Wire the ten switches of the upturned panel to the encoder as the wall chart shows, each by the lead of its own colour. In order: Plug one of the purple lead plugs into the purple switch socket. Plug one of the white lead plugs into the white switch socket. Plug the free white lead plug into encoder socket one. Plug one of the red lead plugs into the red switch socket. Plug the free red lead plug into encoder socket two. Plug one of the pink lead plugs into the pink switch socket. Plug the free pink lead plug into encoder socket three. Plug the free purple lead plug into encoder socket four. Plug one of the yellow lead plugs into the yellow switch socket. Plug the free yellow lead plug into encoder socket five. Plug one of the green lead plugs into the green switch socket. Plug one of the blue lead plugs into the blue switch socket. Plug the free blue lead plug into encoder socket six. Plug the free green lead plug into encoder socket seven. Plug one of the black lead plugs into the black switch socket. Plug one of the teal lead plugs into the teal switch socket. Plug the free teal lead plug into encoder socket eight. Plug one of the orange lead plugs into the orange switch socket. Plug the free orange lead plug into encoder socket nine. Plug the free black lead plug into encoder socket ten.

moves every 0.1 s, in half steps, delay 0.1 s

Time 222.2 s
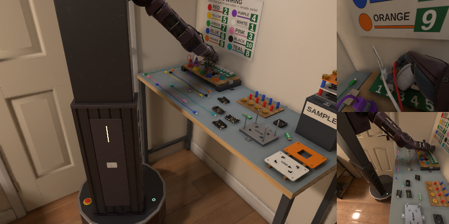C532 R564645640470573562585491552006t518526590i516551591m506537553r492536547l482536544e526587549

Rm500499504r500498502l501499502
Rt498501500m500499504r500498503l501498502
Rt497500501i500500501m500500507r500499504l501498504
Rt497504501i500496501r500499506l500498505
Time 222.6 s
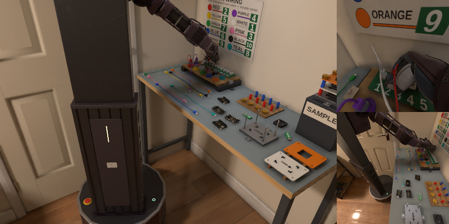C532 R564644639466576555584499554006t517526590i515553591m506536557r492534550l483534546e531581550

hold
Ri501495500
Rt501502498i501496497
Rt501510494i502490493m500500498r500500498l500500498
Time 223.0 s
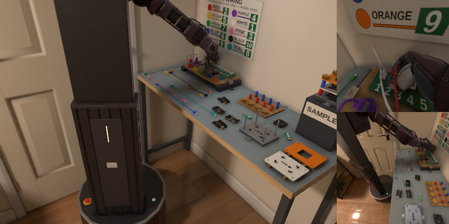C532 R564644639466576555584500554003t514528591i515550593m506536562r492534555l482533550e531581550

Rt502516490i503485489m500500497
Rt502518489i503485490r500500497l501500498
Ri503484490m500500497r500500498l501500498
Rt502519489m500500497r500500498
